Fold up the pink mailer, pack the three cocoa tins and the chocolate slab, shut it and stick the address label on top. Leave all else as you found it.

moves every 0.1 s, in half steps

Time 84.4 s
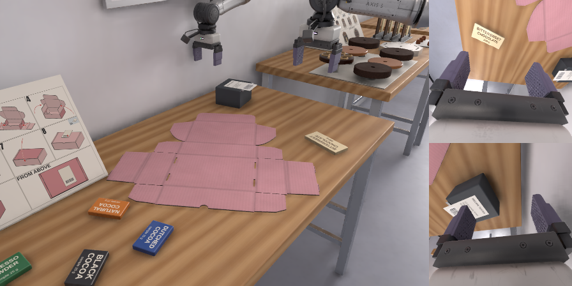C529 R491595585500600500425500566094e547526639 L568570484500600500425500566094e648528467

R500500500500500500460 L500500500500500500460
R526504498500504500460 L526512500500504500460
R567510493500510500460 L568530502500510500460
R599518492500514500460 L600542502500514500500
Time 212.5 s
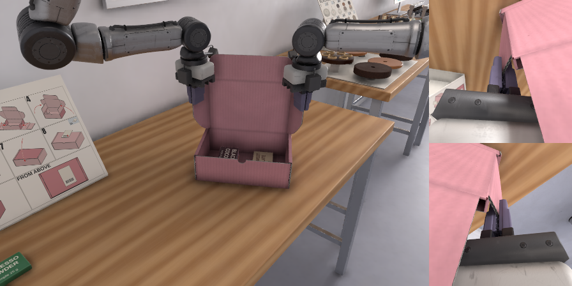C529 R554589457501600508596497527002e628530423 L486589470501600508579504439002e413535428

R481502490508538503500e469502459 L513504483504462494500
R483502493506536502500 L515504485504464494500
R482504495508536503500 L515504487504464494500
R480504494510536503500 L515506487506464495500
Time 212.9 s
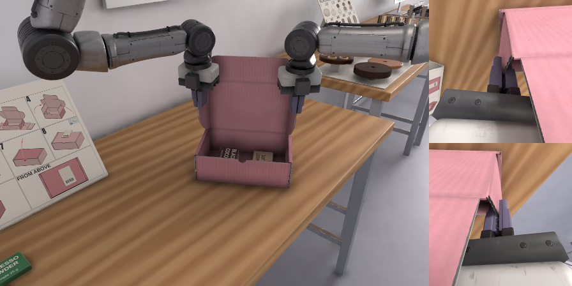C529 R550589455502599512600497503002e622531414 L488589467502599512592503461002e417538420

R481506490512534503500 L513508485511466493500
R483512487518528501500 L510512481517474491500
R488516481524518500500 L506518476523482492500
R492522475528508496500 L500524472529492492500
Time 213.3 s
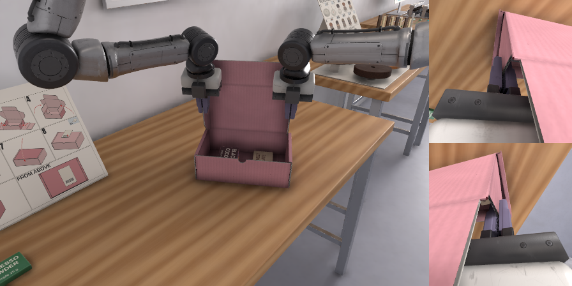C529 R546592453505597525598501479002e615528405 L491592463504597525599500484002e419539409

R494526471533502493500e488486473 L496530472533498493500
R494530471537502493500 L494532471537500493500
R494532473537500493500 L494534471537500493500
R496532478535500493500 L494536475537500493500e498486452
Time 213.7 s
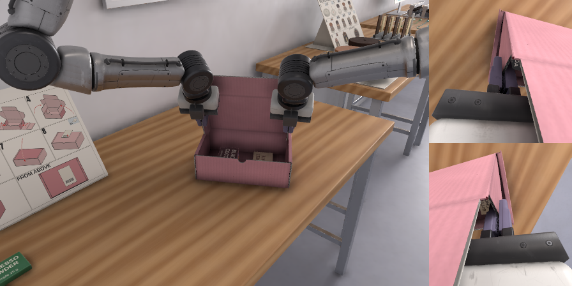C529 R545597448509588547598502478002e612526399 L490597458508588547599499485002e417535397

R496530482533500493500 L496534480533502493500
R497518490520500496500 L497522488520502496500
R498506496
L502502498
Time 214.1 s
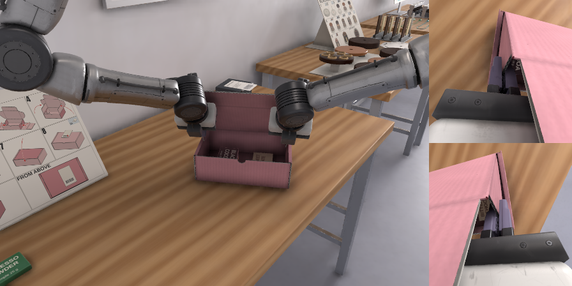C529 R545603444512577563598502479002e608527398 L489602455512576563599498484002e418534391

hold
R500500500500500500518
hold
hold
R500498500
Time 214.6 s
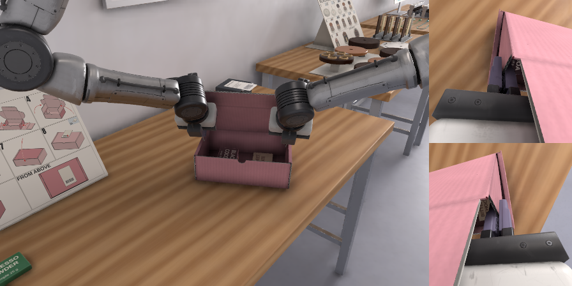C529 R545603444512577563598503479004e608527398 L489602455511577563599498484002e418534391

hold
hold
R500498498
R499484486
